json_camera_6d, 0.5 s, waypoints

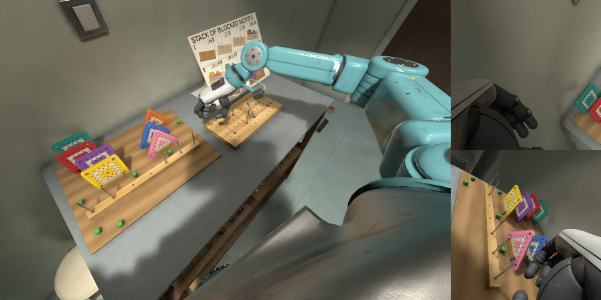R -45 -102 567, -11 61 79, -99 2 -15, 10, tips 18 29 107, 18 64 108, 7 43 74. L -504 -27 200, 0 61 79, 55 66 -51, 23, tips 15 -28 124, 24 -65 125, 6 -65 125. Base. Head -33 52. Camera 524, 0 -61 -79
{"right": {"position": [-0.045, -0.102, 0.567], "rotation": [0.109, 0.794, -0.598, -0.988, 0.023, -0.150], "gripper": 0.010, "thumb": [0.018, 0.029, 0.107], "index": [0.018, 0.064, 0.108], "middle": [0.007, 0.043, 0.074]}, "left": {"position": [-0.504, -0.027, 0.200], "rotation": [0.835, -0.436, 0.337, 0.551, 0.660, -0.511], "gripper": 0.023, "thumb": [0.015, -0.028, 0.124], "index": [0.024, -0.065, 0.125], "middle": [0.006, -0.065, 0.125]}, "base": [0.000, 0.000, 0.000], "head": [-0.583, 0.913]}

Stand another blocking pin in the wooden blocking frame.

{"right": {"position": [-0.205, -0.006, 0.490], "rotation": [0.253, 0.767, -0.590, -0.962, 0.133, -0.240], "gripper": 0.010, "thumb": [0.018, 0.029, 0.106], "index": [0.018, 0.064, 0.108], "middle": [0.007, 0.043, 0.074]}, "left": {"position": [-0.504, -0.027, 0.200], "rotation": [0.835, -0.436, 0.336, 0.551, 0.660, -0.510], "gripper": 0.023, "thumb": [0.015, -0.027, 0.124], "index": [0.024, -0.065, 0.125], "middle": [0.006, -0.065, 0.125]}, "base": [0.000, 0.000, 0.000], "head": [-0.583, 0.913]}
